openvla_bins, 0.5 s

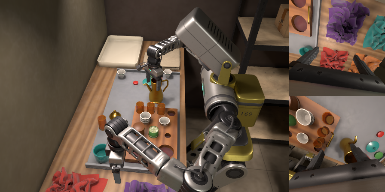R 50 -65 1438, 0 77 64, -56 -53 63, 84. L -88 261 947, 0 76 65, -10 64 -76, 110. Base. Camera 1063, 0 -76 -65

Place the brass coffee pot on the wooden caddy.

144 94 169 128 116 119 194 128 128 128 128 128 128 255 128 128 128
